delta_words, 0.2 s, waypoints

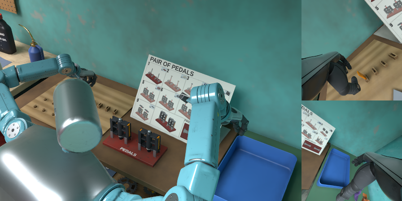R 221 706 757, 0 100 0, 83 0 56, 96, tips 15 -12 123, 21 106 124, 4 106 125. L -279 971 1362, 2 100 3, -52 4 -86, 16, tips 17 -25 107, 17 -69 108, 6 -43 74. Base. Camera 1067, 1 60 80, 100 -1 0

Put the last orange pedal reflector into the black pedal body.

R right 0t500500500 L left 1 away 2 tipaway 0t500501500i500500500m500500500
